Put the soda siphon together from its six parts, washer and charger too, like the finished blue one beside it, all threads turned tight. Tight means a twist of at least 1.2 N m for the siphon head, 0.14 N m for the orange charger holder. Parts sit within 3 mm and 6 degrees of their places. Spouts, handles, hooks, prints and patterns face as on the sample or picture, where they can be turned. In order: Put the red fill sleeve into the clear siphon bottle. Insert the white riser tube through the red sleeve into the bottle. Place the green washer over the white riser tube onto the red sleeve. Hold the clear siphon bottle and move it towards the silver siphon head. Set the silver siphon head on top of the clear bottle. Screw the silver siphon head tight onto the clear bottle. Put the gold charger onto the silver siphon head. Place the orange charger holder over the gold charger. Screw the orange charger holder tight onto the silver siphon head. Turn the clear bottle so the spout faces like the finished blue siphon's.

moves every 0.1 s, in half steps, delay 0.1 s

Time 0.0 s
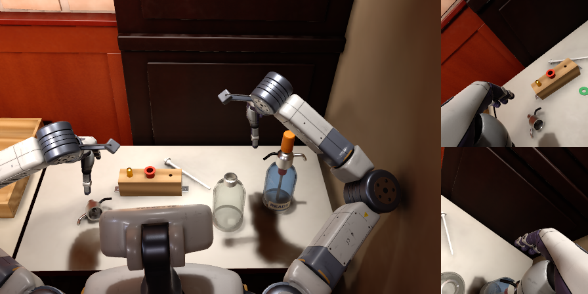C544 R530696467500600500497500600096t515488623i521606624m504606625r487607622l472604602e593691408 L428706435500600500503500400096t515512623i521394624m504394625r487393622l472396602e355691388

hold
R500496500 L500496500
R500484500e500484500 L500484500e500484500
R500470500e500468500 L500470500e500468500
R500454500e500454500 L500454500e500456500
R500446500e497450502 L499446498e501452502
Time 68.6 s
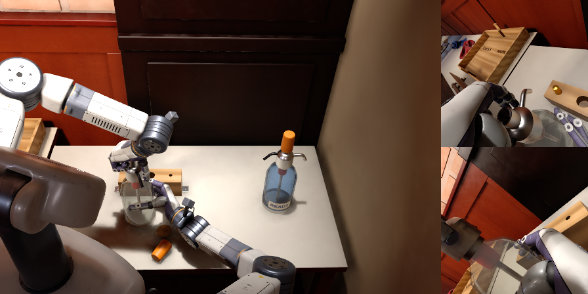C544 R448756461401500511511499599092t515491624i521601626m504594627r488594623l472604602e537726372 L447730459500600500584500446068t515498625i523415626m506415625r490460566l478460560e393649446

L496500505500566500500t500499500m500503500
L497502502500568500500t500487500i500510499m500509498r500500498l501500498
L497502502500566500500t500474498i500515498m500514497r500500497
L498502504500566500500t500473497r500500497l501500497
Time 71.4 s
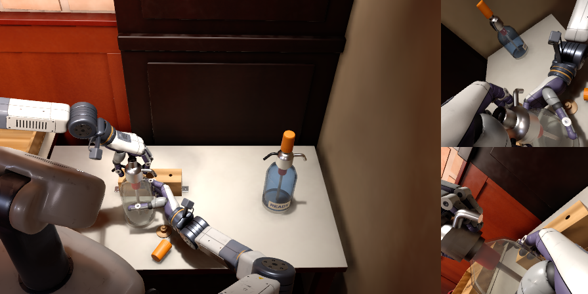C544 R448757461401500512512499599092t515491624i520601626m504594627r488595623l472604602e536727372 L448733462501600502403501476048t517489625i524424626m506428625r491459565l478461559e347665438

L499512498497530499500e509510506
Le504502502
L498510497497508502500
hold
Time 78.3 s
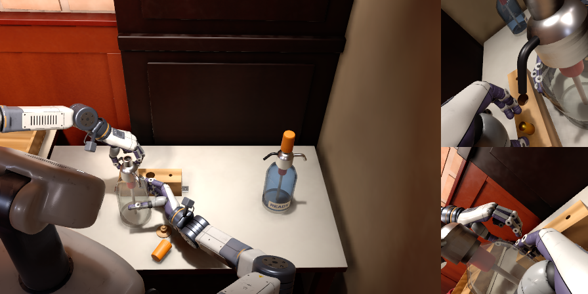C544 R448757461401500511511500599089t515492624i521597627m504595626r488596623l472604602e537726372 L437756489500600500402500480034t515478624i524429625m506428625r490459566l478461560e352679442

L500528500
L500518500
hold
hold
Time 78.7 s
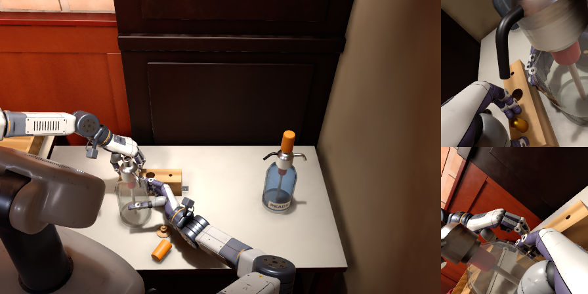C544 R448757461401500511511500599089t515492624i521597627m504595626r488596623l472604602e537726372 L437761489500600500402500480034t515478624i524429625m506428625r490459566l478461560e352681443

Lt500495500i500505500m500505500
hold
Lt500495500m500505500
Lt500496500i500505500m500505500
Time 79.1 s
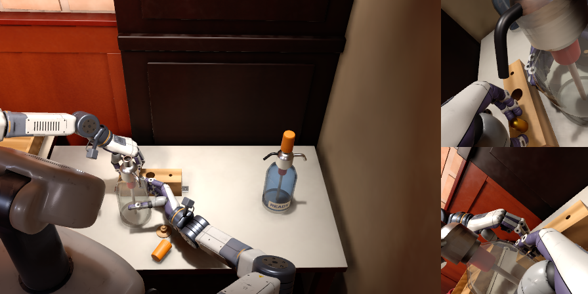C544 R448757461401500511511500599089t515492624i521597627m504595626r488596623l472604602e537726372 L437761489500600500402500480025t515473624i524433625m506433625r490459566l478461560e352681443

Lt500496500i500505500m500505500
Lt500496500i500505500m500505500
Lt500496500i500505500m500505500
Lt500496500i500505500m500505500
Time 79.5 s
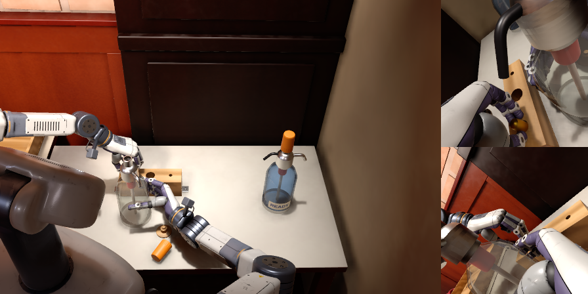C544 R448757461401500511511500599089t515492624i521597627m504595626r488596623l472604602e537726372 L437761489500600500402500480016t515469624i524438625m506438625r490459566l478461560e352681443

Lt500496500i500505500m500505500
Lt500497499i500502499m500502499
Lt500491497i499504498m499504497r500500498l501500498
Lt501484494i498507497m499507496r500500497l501500497
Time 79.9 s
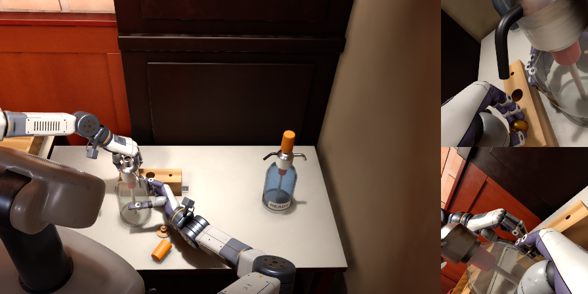C544 R448757461401500511511500599089t515492624i521597627m504595626r488596623l472604602e537726372 L437761489500600500402500480012t515468625i524441626m507441626r490459566l478461560e352681443

Ri499495501r500495501 Lt501483494
Li498508497m500508497r500500497l501500497
Li499509497r500500497
Ll501500498
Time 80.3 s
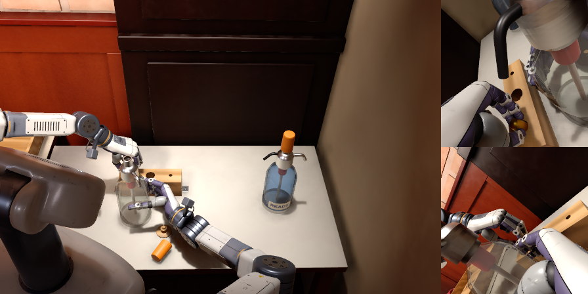C544 R448757461401500511511500599089t515492624i520597627m504596626r487596623l472604602e537726372 L437761489500600500402500480010t515466624i524441625m506441625r490460562l479461556e352681443

Lr500500497l500500498
hold
Lr500499497l500500498
hold
Lr500499498l500499498
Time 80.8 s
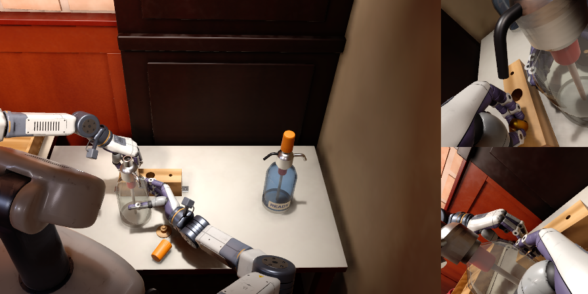C544 R448757461401500511511500599089t515492624i520597627m504596626r487596623l472604602e537726372 L437761489500600500402500480010t515466624i524441625m506441625r490459559l479461553e352681443

hold
hold
L500476500r500499499l500499499
L500450500e492474495
L500430500e488466493
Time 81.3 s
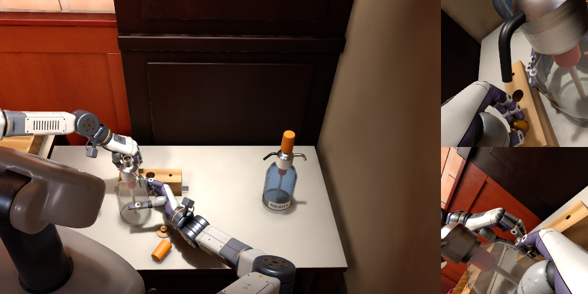C544 R448757462401500511511500599089t515492624i520597627m504596626r487596623l472604602e537726372 L437757489500600500402500480010t515466624i524441625m506441625r490458557l478459551e351678442

L500422500500504500500t502485495r500499499l500499499e487468491
L500408500500514500500e490468492
L500394500500524500500
L500384500500528500500
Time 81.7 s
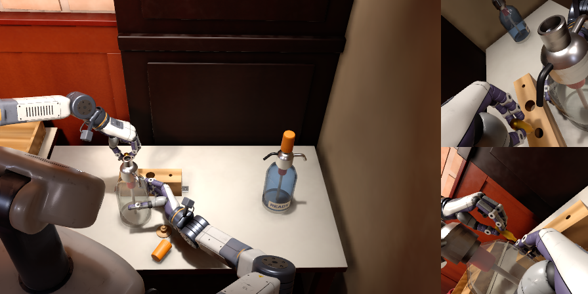C544 R448757461401500511511500599089t515492624i520597627m504596626r487596623l472604602e537726372 L437739489500600500401500489010t516466624i524441625m506441625r490457556l478458551e349672441

L500382500500528500500
L501382502500528500500e517462504
L502382499498530501500
L505384490498532501500
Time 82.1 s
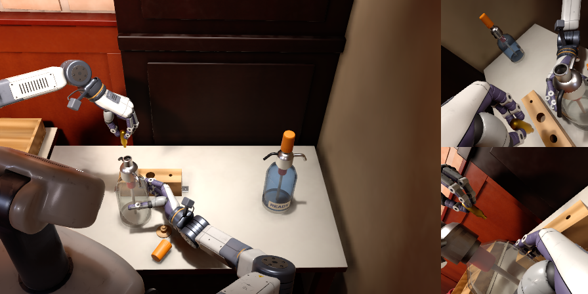C544 R448757461401500511511500599089t515492624i520597627m504596626r487596623l472604602e537726372 L437715488500600500400500508010t516466624i524441625m506441625r490457556l478458550e351665441

L511394472498534501500
L522424441500534500500
L530456412500534500500e501478494
L533488396500532500500e493486493
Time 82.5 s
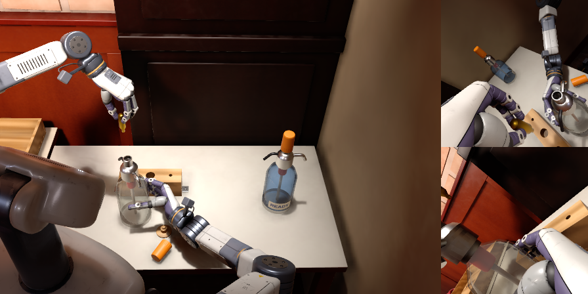C544 R448757461401500511511500599089t515492624i520597627m504596626r487596623l472604602e537726372 L440700480500600500404500529010t516466624i524441625m506441625r490457556l478458550e354662441

L534508400498528501500e498492497
L526524422498522501500
L518528450498516501500
L509522477
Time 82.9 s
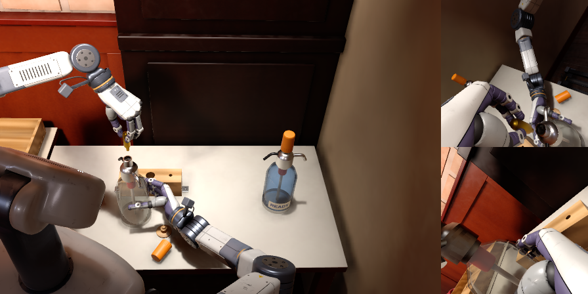C544 R448757461401500511511500599089t515492624i520597627m504596626r487596623l472604602e537726372 L446702462499600500411499547010t516466624i524441625m506441625r490457556l478458550e354660441

hold
L500502500499500498500
hold
hold
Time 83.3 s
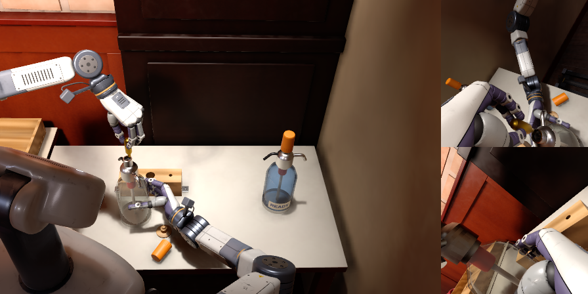C544 R448757461401500511511500599089t515492624i520597627m504596626r487596623l472604602e537726372 L446703461500600500412500548010t516466624i524441625m506441625r490457556l478458550e354661441

L492504503502500499500
L484510505
L486518504
L492522503
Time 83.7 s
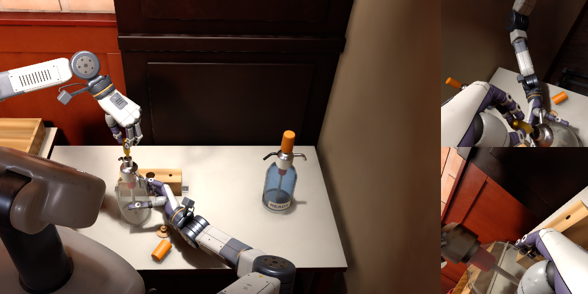C544 R448757461401500511511500599089t515492624i520597627m504596626r487596623l472604602e537726372 L444705461501600500412500548010t516466624i524441625m506441625r490457556l478458550e352662440

L498524501
L501524502
L501526502
L500524500
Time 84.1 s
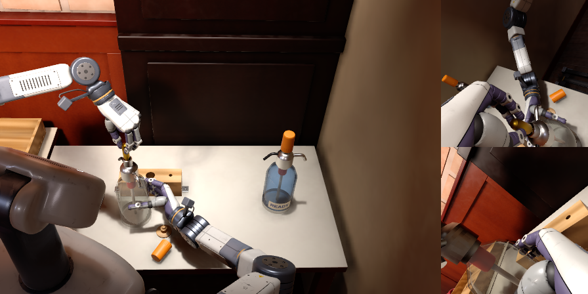C544 R448757461401500511511500599089t515492624i520597627m504596626r487596623l472604602e537726372 L444710461500600500412500548010t516466624i524441625m506441625r490457556l478458550e351664441

L500514500
L500506500
hold
hold
hold
